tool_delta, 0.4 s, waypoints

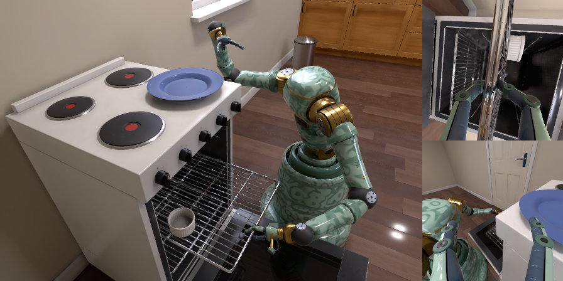R 57 344 1052, 31 21 -93, -95 1 -32, 83, tips 0 -50 96, 0 49 97. L 84 789 547, -95 24 22, -23 -97 4, 1, tips 0 9 94, 0 -3 96. Camera 783, -3 59 81, 100 5 0

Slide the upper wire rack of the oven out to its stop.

R500500501500500499500 L502498496500501501499t500506505i500505500
